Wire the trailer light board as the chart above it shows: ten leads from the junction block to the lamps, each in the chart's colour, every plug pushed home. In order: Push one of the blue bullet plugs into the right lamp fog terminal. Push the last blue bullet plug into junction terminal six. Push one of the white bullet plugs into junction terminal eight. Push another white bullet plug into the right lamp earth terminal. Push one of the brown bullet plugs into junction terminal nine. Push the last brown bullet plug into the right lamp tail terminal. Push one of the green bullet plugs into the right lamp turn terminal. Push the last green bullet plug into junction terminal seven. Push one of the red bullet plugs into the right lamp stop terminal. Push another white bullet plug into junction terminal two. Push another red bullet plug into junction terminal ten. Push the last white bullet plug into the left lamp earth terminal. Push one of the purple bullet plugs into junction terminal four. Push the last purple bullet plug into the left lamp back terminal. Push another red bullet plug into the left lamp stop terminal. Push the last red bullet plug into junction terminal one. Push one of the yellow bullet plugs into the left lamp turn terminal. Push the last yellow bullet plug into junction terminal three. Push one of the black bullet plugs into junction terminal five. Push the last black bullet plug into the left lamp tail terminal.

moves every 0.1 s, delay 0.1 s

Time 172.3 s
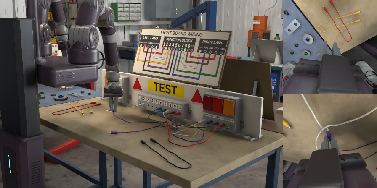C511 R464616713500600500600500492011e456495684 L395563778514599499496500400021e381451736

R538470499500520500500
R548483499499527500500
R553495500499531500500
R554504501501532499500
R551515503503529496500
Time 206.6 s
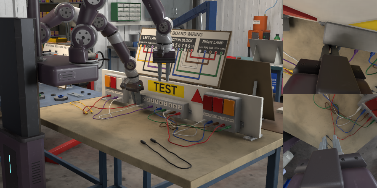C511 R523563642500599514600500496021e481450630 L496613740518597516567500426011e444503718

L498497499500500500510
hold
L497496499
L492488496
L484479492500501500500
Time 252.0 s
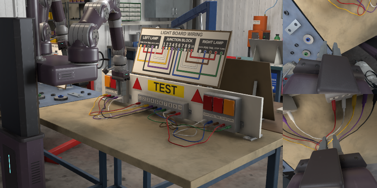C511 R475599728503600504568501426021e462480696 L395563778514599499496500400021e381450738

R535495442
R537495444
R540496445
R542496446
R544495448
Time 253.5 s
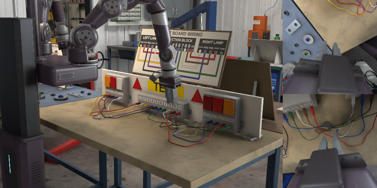C511 R535593660513598513568501426021e503472646 L395563778514599499496500400021e381450738

R519497483507500491500
R520497482508500490500
R521497481509500489500
R525497478512500487500e484522473 Le500500501
R528497477513500485500e487526472 Le500500502
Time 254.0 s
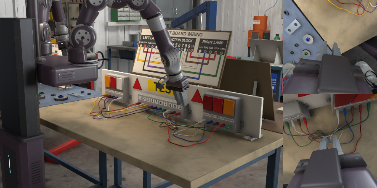C511 R547592651530591528568500426021e495479633 L395563778514599499496500400021e381450738

R526497479512500486500e490525476 Le500499502
R519497483509500489500
R510498490505500494500
hold
hold
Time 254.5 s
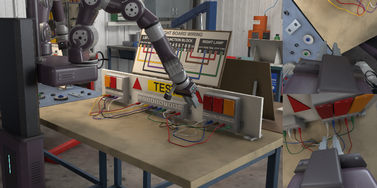C511 R557591643545579542568500426021e491489622 L395563778514599499496500400021e381449739

hold
hold
hold
R499500500
R498500501
hold
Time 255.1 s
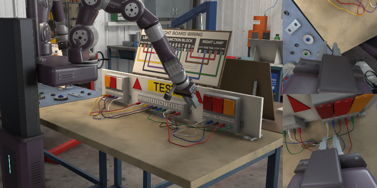C511 R557592643545579542568500426021e491489622 L395563778514599499496500400021e381449739

hold
R499499499
hold
hold
hold
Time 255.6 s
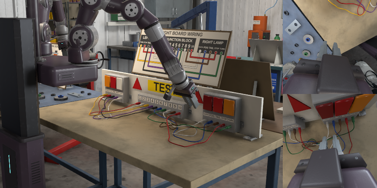C511 R557592643545579542568500426021e491489622 L395563778514599499496500400021e381449739

hold
hold
hold
hold
hold
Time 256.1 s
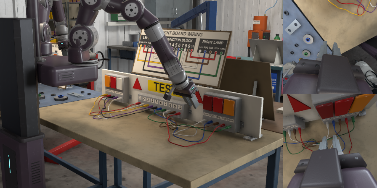C511 R557592643545579542568500426021e491489622 L395563778514599499496500400021e381449739

done
